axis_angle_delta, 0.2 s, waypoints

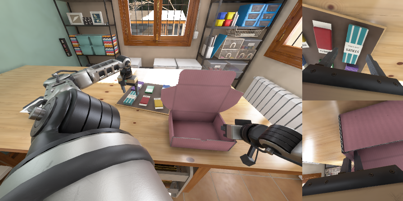R 522 142 65, 43 57 -71, -80 60 0, 9. L 278 641 65, 10 9 -99, -67 74 0, 82. Base. Head 58 38. Camera 86 73 450, 42 67 -62, 85 -53 0

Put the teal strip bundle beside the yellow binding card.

right position: 0.0 0.0 0.0; rotation: 0.93 0.20 -0.31 0.1; gripper: 0.0
left position: 0.2 0.4 -4.0; rotation: 0.38 -0.93 -0.02 0.2
base: -0.1 0.0 0.0
